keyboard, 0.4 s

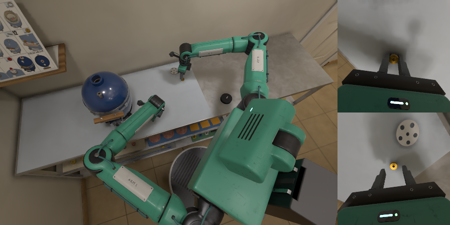R 88 881 685, -1 100 0, 35 0 94, 46. L -104 925 393, -16 98 7, 45 1 89, 24. Base. Camera 940, -1 91 41, 100 1 0

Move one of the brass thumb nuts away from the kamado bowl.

R> d2 f35 s1 L> x24
